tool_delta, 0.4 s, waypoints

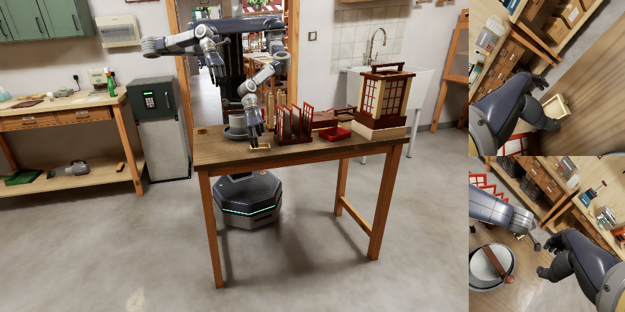R -80 211 1222, 0 100 0, 38 0 -92, 43, tips 15 18 124, 21 76 125, 4 77 125, -12 77 122, -27 79 109. L 53 451 1083, 14 99 0, 0 0 100, 80, tips 15 1 124, 24 -94 125, 6 -95 125, -10 -40 66, -21 -39 60. Base. Camera 1303, -3 43 90, 100 8 0

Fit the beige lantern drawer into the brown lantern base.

R500500499500500499499t500500500i500501500m500499500r500500500l500500500 L502506523500500500483t500490500i500509500m500509500r500500500l501500500 B500500500
